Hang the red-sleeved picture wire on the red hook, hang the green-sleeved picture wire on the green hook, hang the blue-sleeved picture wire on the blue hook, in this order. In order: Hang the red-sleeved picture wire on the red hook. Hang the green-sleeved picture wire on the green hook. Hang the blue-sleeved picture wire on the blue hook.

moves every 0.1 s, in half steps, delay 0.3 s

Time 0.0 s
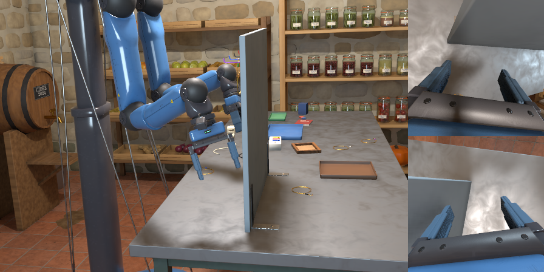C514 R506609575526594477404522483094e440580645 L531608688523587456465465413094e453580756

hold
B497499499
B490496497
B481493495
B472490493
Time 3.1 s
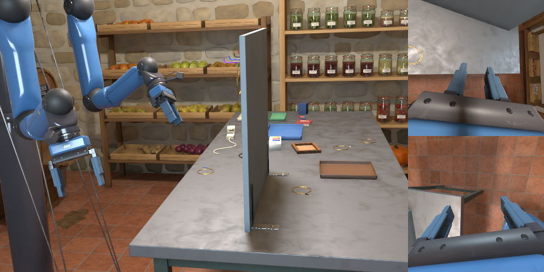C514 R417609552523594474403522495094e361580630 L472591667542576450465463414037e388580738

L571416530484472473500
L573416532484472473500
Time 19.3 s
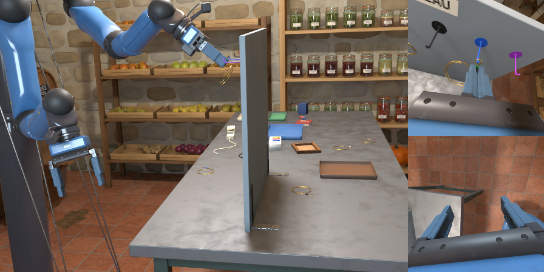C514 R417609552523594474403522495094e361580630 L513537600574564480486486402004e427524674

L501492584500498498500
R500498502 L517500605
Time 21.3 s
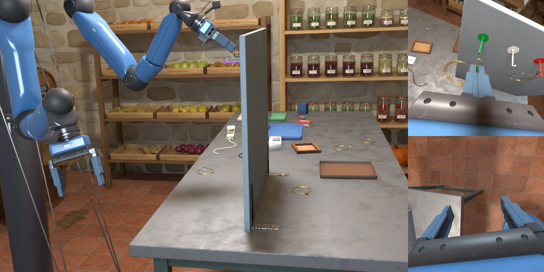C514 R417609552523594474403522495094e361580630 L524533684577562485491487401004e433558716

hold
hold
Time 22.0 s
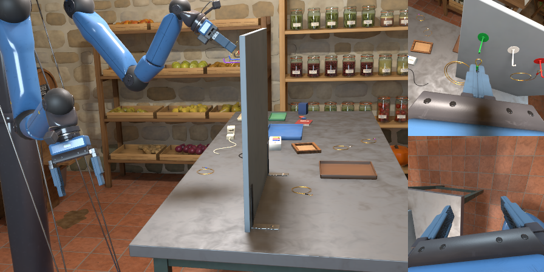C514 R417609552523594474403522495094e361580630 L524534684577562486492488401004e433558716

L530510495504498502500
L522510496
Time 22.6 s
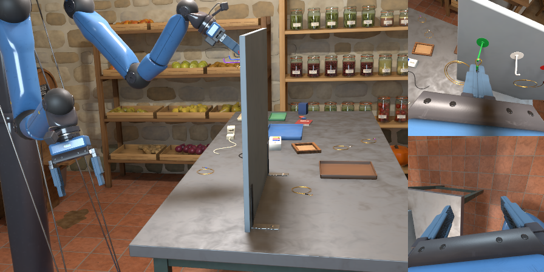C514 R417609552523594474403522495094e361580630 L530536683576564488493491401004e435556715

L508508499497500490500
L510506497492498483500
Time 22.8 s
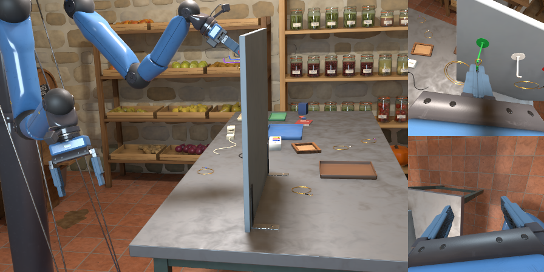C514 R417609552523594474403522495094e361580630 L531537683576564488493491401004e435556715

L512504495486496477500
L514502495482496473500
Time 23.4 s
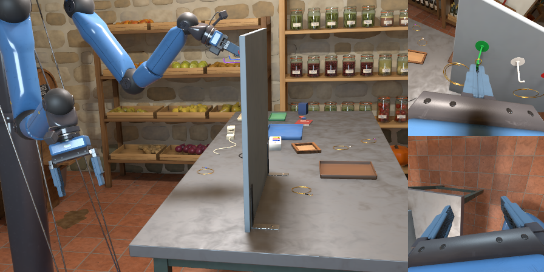C514 R417609552523594474403522495094e361580630 L535540681586548485493483402004e429562719

L508500497485498483500
L504498498
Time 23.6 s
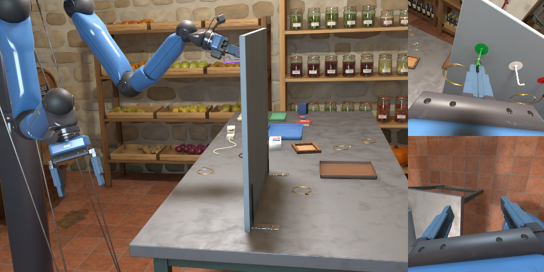C514 R417609552523594474403522495094e361580630 L537540681591537483492475404004e425565720

hold
hold
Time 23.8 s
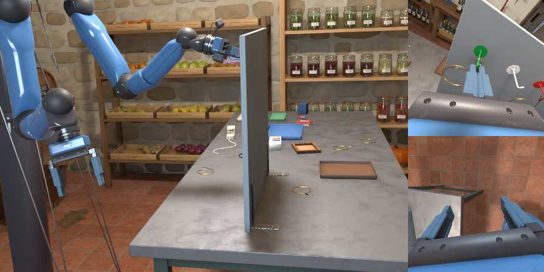C514 R417609552523594474403522495094e361580630 L538540680594528481490468406004e423567722

L500500500
hold
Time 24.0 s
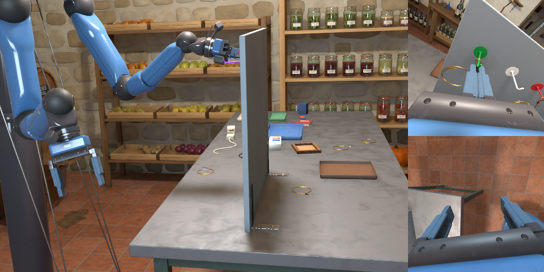C514 R417609552523594474403522495094e361580630 L539540680595524480490465407004e422567722

L500500500500500500522
hold
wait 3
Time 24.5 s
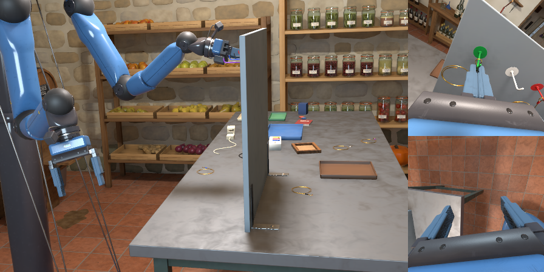C514 R417609552523594474403522495094e361580630 L539540680595524480490465407004e422567722

hold
hold
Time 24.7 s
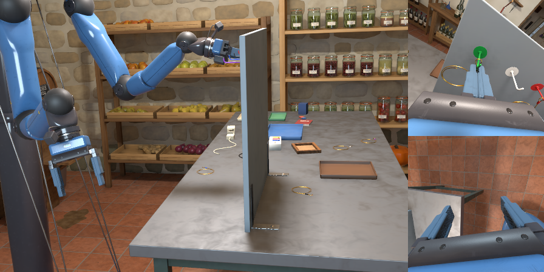C514 R417609552523594474403522495094e361580630 L539540680595524480490465407004e422567722

hold
hold
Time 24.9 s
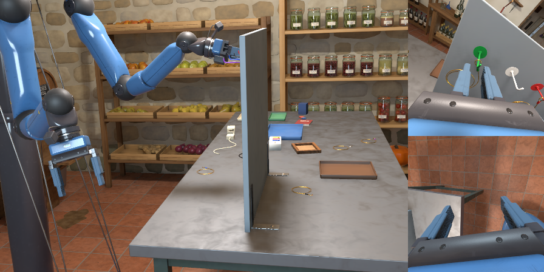C514 R417609552523594474403522495094e361580630 L539540680595524480490465407026e422567722

hold
hold
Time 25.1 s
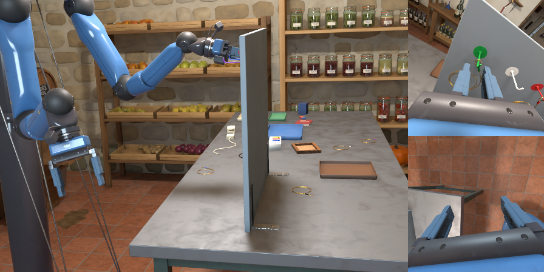C514 R417609552523594474403522495094e361580630 L539540680595524480490465407026e422567722

hold
L488500503
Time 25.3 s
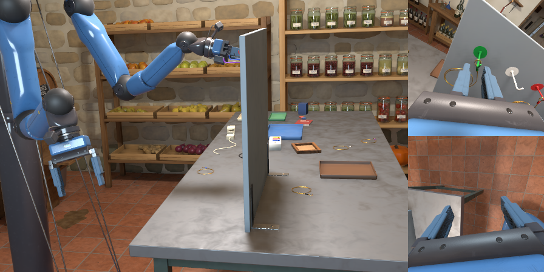C514 R417609552523594474403522495094e361580630 L539540680595524480490465407026e422567722

L472500506
L449500510
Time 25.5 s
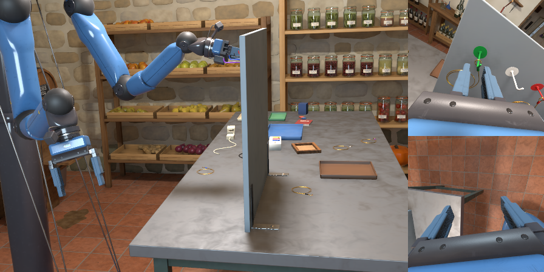C514 R417609552523594474403522495094e361580630 L539540680595524480490465407026e422567722

L433502516498498500500
L438524521487486507500
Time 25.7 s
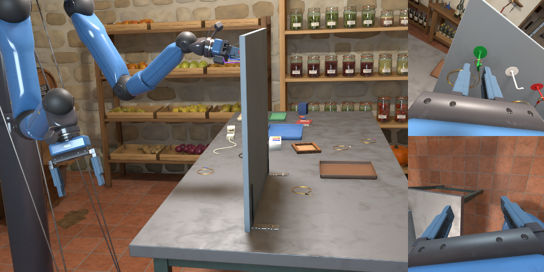C514 R417609552523594474403522495094e361580630 L539540680595524480490465407026e421568723

L450548526473474516500
L466566527466468523500
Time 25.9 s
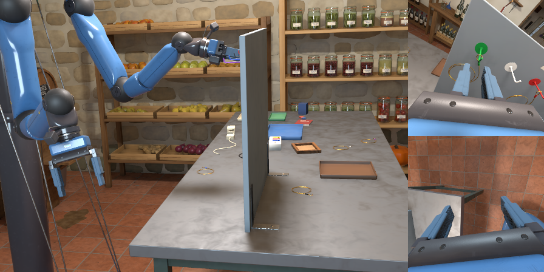C514 R417609552523594474403522495094e361580630 L533540681595524480490465407026e418570724

L478574526464466525500
L480578526464464525500
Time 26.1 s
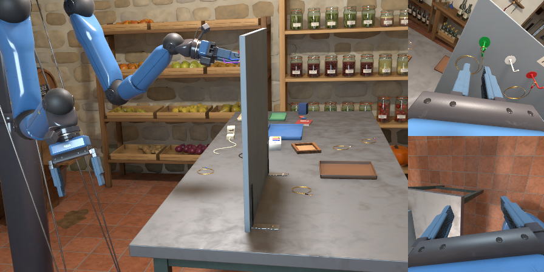C514 R417609552523594474403522495094e361580630 L526543684595526483494461408026e412573726

L480576526464462525500
L478576526462462525500
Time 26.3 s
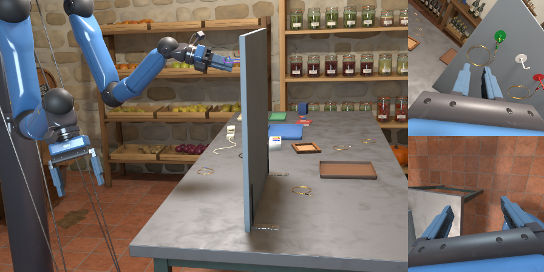C514 R417609552523594474403523495094e361580630 L521550687594532491509450414026e409574727

L476576524462464525500
L476576524462464525500
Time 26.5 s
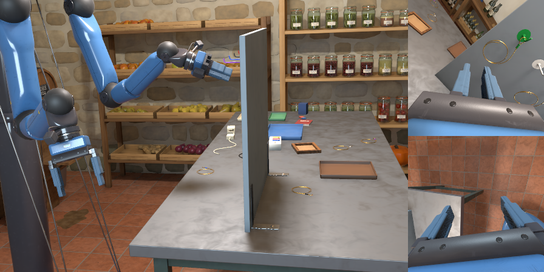C514 R417609552523594474403522495094e361580630 L519558689591540498525440424026e407575727

L478576524464464525500
L478576522464464525500
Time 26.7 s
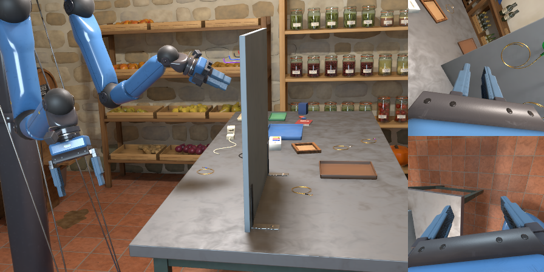C514 R417609552523594474403522495094e361580630 L517567692587549505541434438026e406575727

L476576520462464525500
L474574520462464525500
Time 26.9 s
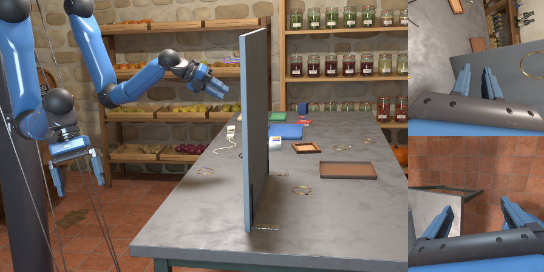C514 R417609552523594474403522495094e361580630 L515575695581558509555430454026e406575728

L474574520464464525500
L475574518464464525500
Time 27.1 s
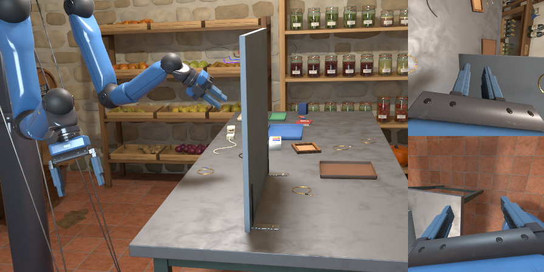C514 R417609552523594474403522495094e361580630 L512584697573567511567431472026e406576729

L475574518462464527500
L475572518462464525500
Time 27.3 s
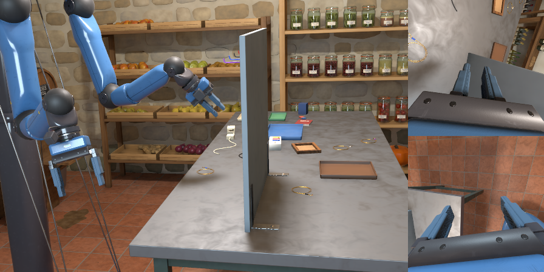C514 R417609552523594474403522495094e361580630 L509592700565575510576435492026e405576730

L475572516462464525500
L475572516462464525500
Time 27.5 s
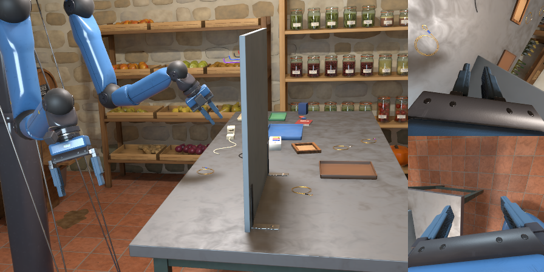C514 R417609552523594474403522495094e361580630 L507600702556582507582443511026e405576731

L475570516464464525500
L475568514464464523500
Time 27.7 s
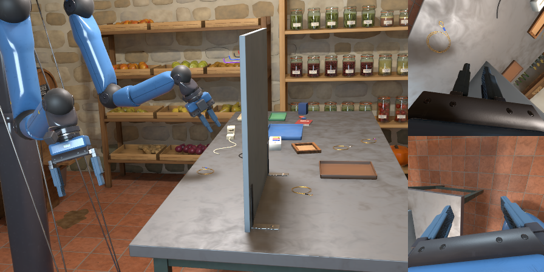C514 R417609552523594474403522495094e361580630 L504609704547588502584455530026e405576733

L479562514466468521500
L485548511475476516500
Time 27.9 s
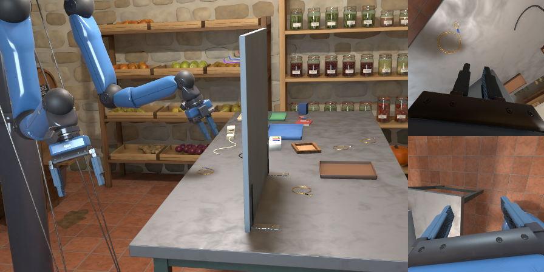C514 R417609552523594474403522495094e361580630 L502615705540592497583465544026e405577735

L491530507485484511500
L494512501493492507500
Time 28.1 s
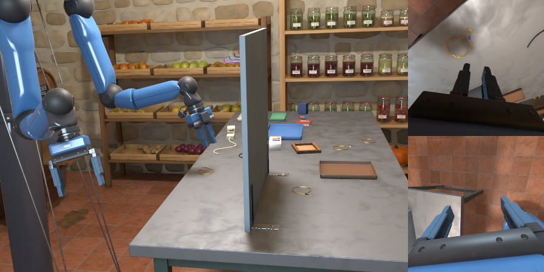C514 R417609552523594474403522495094e361580630 L499624707531594487577484562026e404577737

L498502500
hold
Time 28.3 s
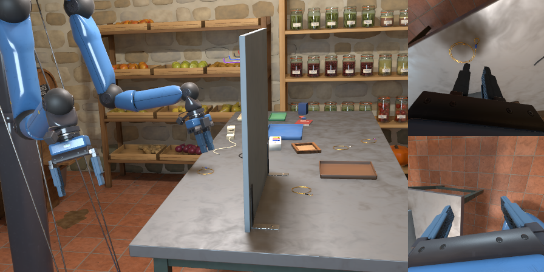C514 R417609552523594474403522495094e361580630 L497630709526595480571495571026e404577738

hold
L500512502500502498488
